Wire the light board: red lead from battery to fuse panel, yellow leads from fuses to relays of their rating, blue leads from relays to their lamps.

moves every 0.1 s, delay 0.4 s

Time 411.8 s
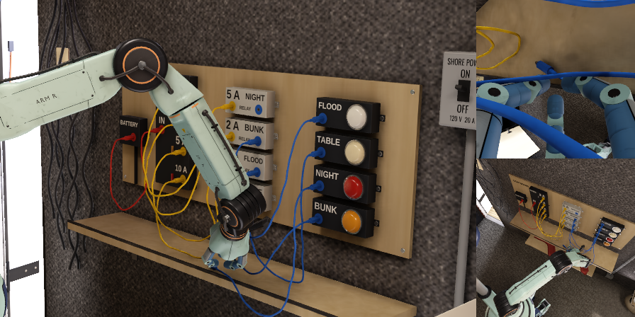C510 R492633681483567572498573432015t500485647i513508647m487508647e452522625

R498501507
R496503514500501500500
R495504516
R495505515500501500500
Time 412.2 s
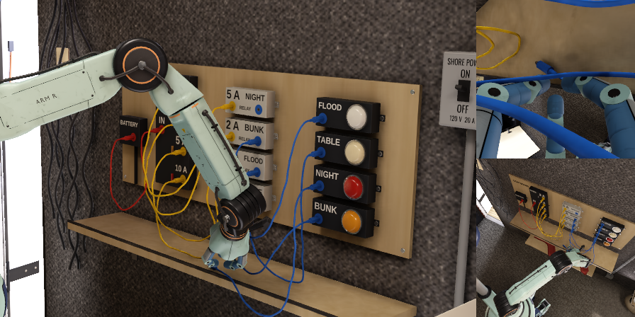C510 R492633681483567572498573432015t500485647i513508647m487508647e452522625

R496508512500501500500
R498511507
R500510503
R501507502
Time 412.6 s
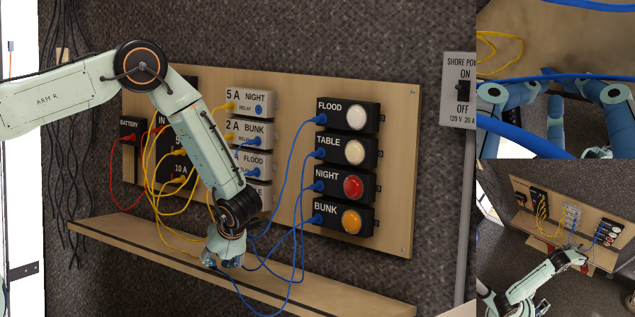C510 R490634686484567572498573432015t500485647i513508647m487508647e451522628

R503504503
R506502505
R507501507
R507500505m500502500
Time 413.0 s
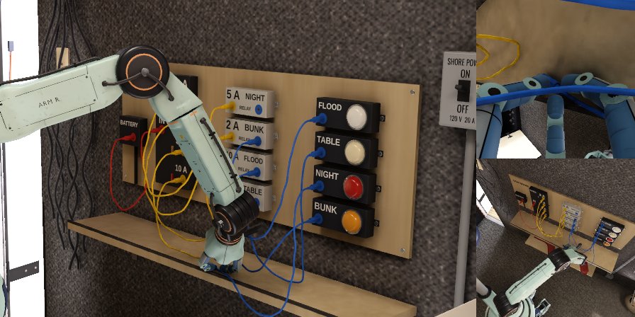C510 R490638689484567573497573432015t500485647i513508647m487507647e452525630

R504499497i502501501m500501500
R501498490
R499498491
hold
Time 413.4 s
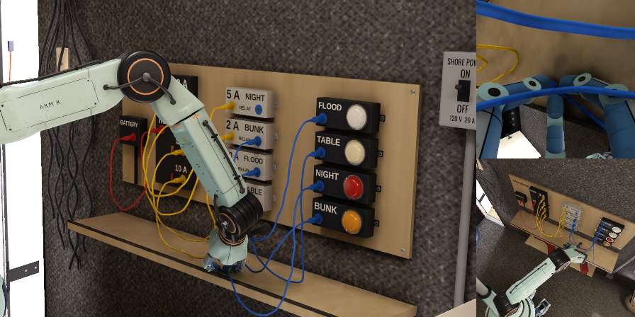C510 R492639691484567573497573432013t500485647i512507646m487507647e452527631

hold
hold
hold
hold
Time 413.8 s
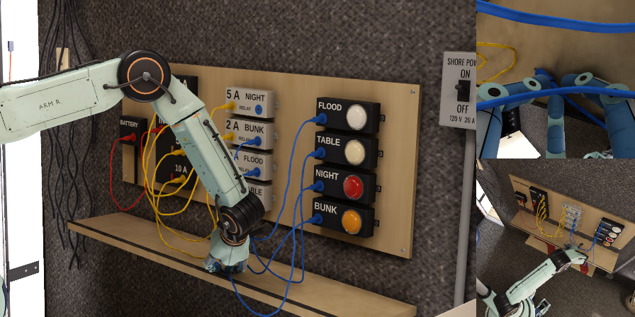C510 R492638688484567573497573432015t500485647i513508647m487508647e453527630

hold
R499501500t500505500i495497500m504497500
R497502501
R498504501t500505500i495497500m505497500
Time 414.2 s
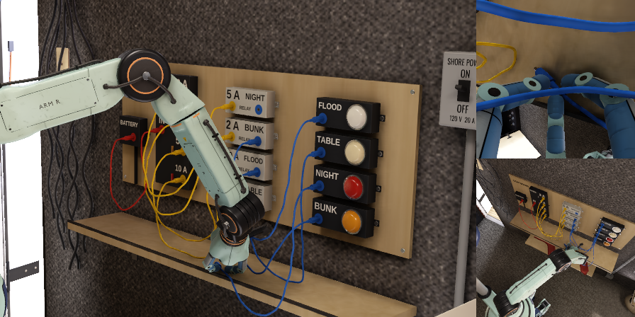C510 R492638688484567573497573432015t500485647i513508647m487508647e453527630

R499504500t500505500i494497500m505497500
R500503500t500505500i495497500m505497500
Rt500505500i494498500m506498500
Rt500506500i493497499m508498499
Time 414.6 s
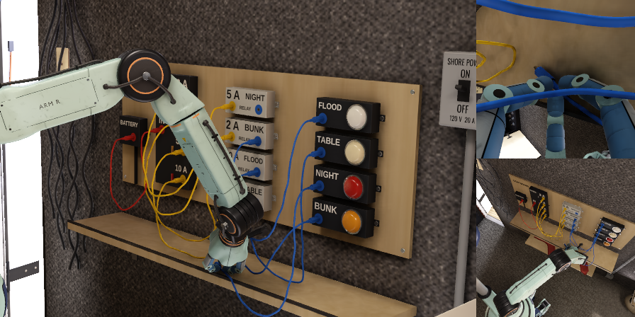C510 R492639688484567573497573432007t500489647i510506647m490506647e453527630

Rt500507499i492497498m509497498
Rt500504498i494498497m507499497
Rt500509496i488495494m512495494
R499496501t500510494i486494492m514494492
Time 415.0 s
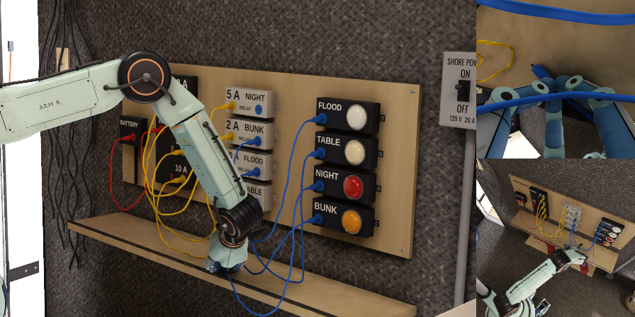C510 R492640688485567573497573432001t500492648i507503649m491503649e453528630

R500489500t500510495
R501480495
R502475491
R501483493t500507497i489495494m511495494
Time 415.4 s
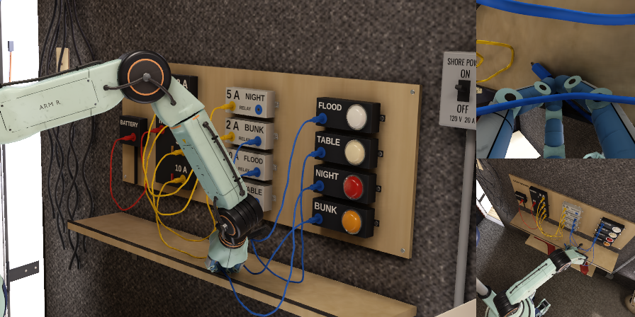C510 R492639688484567573497573432000t500494648i507502649m492502649e453528630

R501494498t500506497i489495495m511495495
hold
hold
hold
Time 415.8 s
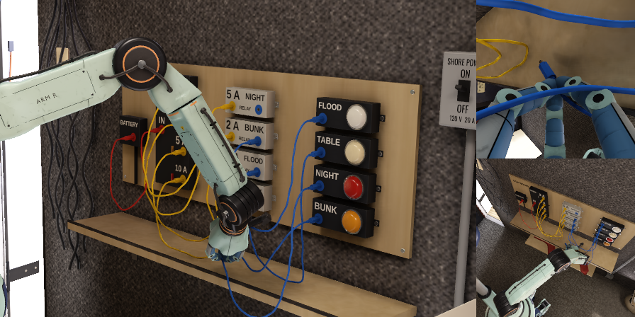C510 R492631686485567573497573432000t500495648i507503649m493503649e451522628

hold
hold
hold
hold
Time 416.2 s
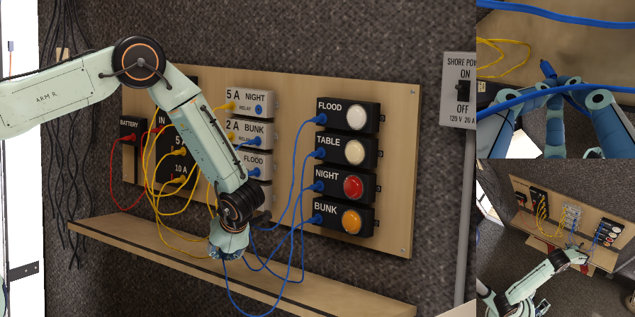C510 R492631686484567573497573432000t500495648i507504650m493503650e451521628

hold
hold
hold
hold
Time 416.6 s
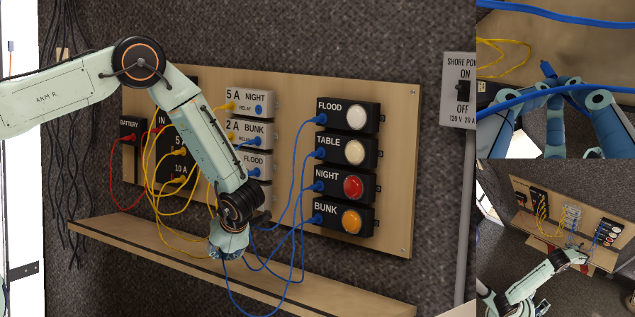C510 R492631686484567573497573432000t500495648i507504650m493504650e451521628

hold
R486493492501503501500t500511494i483490489m517491489
R471485485502506502500t500518490i474485482m525486482
R465474482503508503500t500520488i472484479m528485479
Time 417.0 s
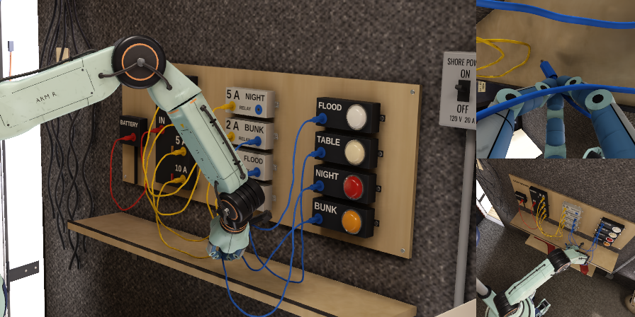C510 R492631686484567573497573432000t500495648i507504650m493504650e451521628

R467466483504509503500t500519489i473485480m526485480
R473460485504511504500t500514492i479487485m521488485
R477455487504512504500t500509495i484490490m515491490
R482452490505513505500t500507496i487492492m513493492
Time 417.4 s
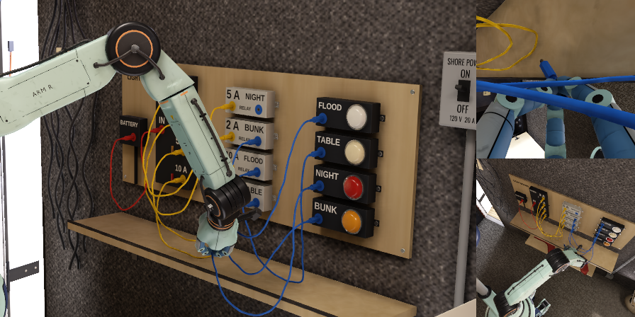C510 R484626682488565575492574434000t500496647i506504650m493503650e448515626

R486451492506514505500
R490450495506514505500t500508496
R493449497506514505500
R497448499506515505500i486492492m514492492
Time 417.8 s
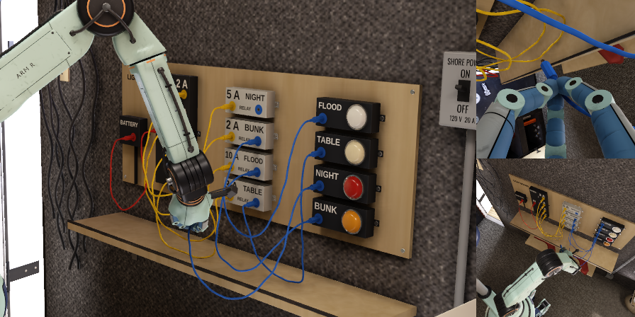C510 R474608675498560580477578441000t500496647i506504650m493504650e437496621

R501449501506515505500
R506450505506515505500
R510451508506514505500t500509495i485491491m515492491
R516454513506514504500t500510495i484490490m516491490
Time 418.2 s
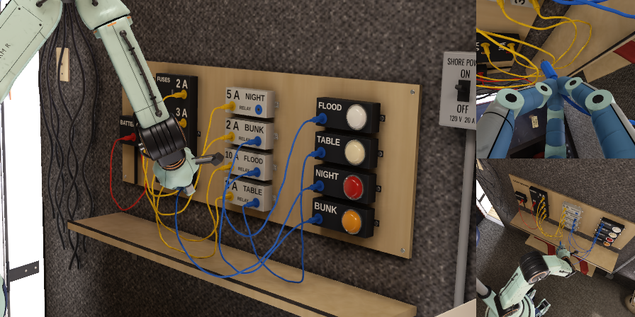C510 R470586673512553584460580455000t500495647i507504650m493504650e420481617

R522457517506514504500t500511494i483490489m517490489
R528465523505513504500t500510495i485491490m515491490
R532474527505512504500t500508496i487492492m513492492
R533484528504510503500
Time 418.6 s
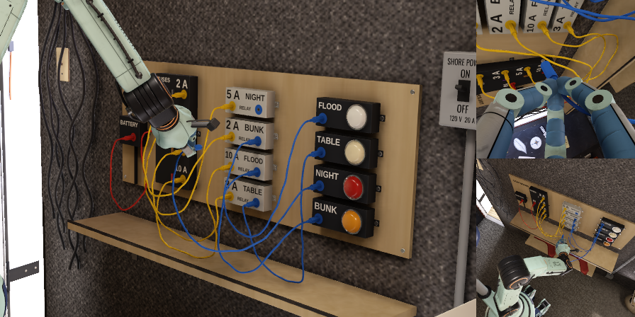C510 R473564676527548584446579472000t500495647i506504650m493504650e402471615

R531491527503508502500
R525497523502506501500i486492492m514492492
R519500518502504500500t500509496
R511501510501502500500t500508496m513492492
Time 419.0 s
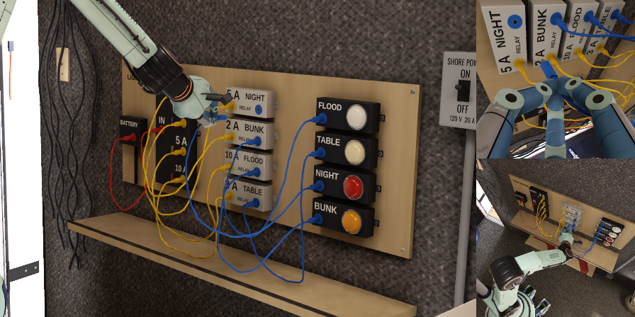C510 R486550686539544581437577489000t500495647i507504650m493504650e396469615

Rt500509495i485491491m514492491
Rt500510495i484491490m516491490
Rt500511495i483490490m517490490
Rt500508496i486492492m513492492
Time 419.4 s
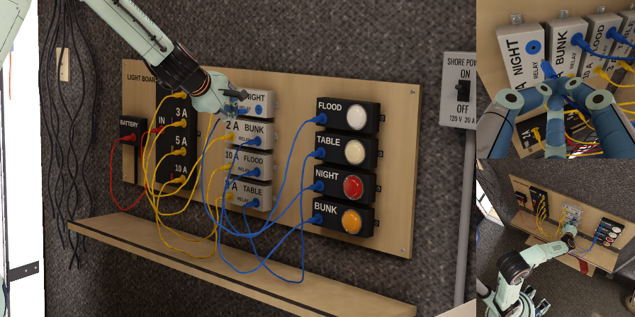C510 R496549695545542579435576496000t500495648i507504650m493504650e402472619

hold
hold
Rt500509495i485491491m514491491
Rt500510495i484490490m516491490
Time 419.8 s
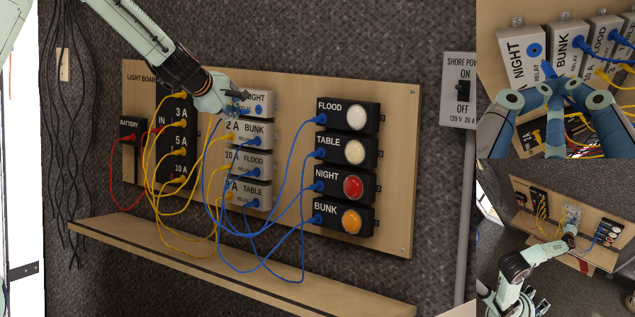C510 R496549695545542579435576497000t500496648i506504650m493504650e403472620

hold
Rt500508496i486492492m513492492
hold
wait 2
Rt500509495i485491491m514491491
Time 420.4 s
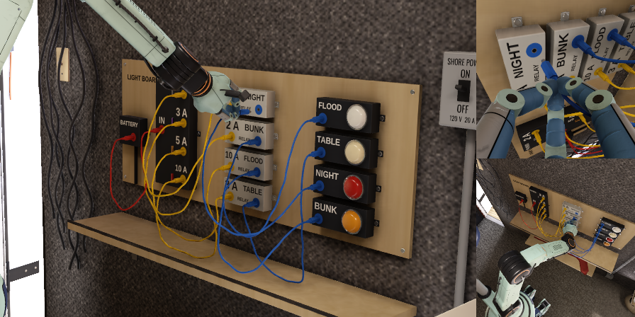C510 R496549695545542579435576497000t500496647i507504650m493504650e403472620

Rt500510495i484490490m516491490
Rt500508496i486491492m514492492
Rm513492492
hold
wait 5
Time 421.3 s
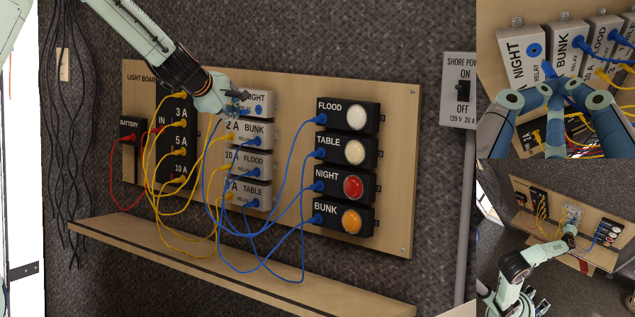C510 R496549695545542579435576497000t500496648i506504650m493504650e403472620

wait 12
R506499504501498499500
R512498508501495499500
R512499508m514492492
R508500506
R504500504
R503499503i486491491m514492491
R503500502t500510495i484490490m516491490
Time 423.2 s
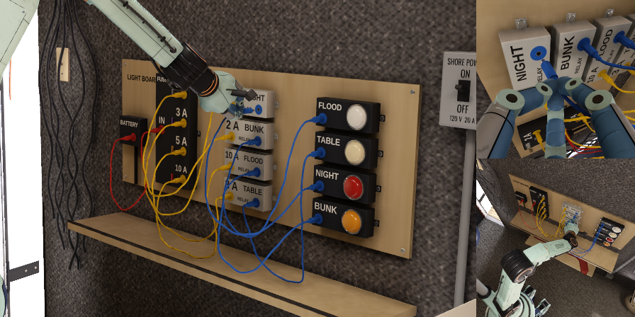C510 R499548698542541581436576494000t500496648i506504650m493504650e406473621

Ri483490489m517490489
R502500502t500508496i487492492m513492492
hold
hold
